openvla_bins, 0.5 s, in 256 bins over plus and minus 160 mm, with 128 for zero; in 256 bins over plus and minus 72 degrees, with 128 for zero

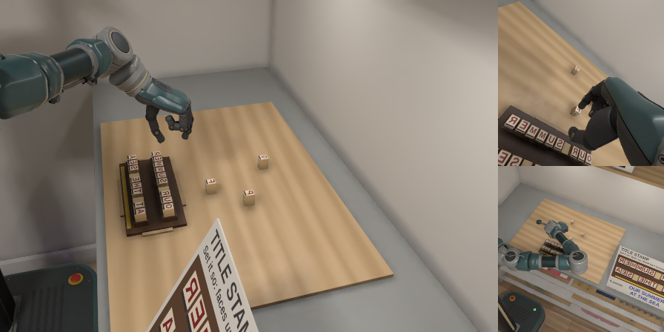R -160 -65 952, -1 82 57, 96 -15 23, 21, tips 15 22 124, 15 72 125, 6 43 73, -10 41 65, -22 39 60. Base. Camera 643, 1 -82 -58

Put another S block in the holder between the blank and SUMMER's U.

132 124 132 129 128 128 54 128 128 128 128 128 128 128 128 128 128 128 128 128 128 128 128 128 128
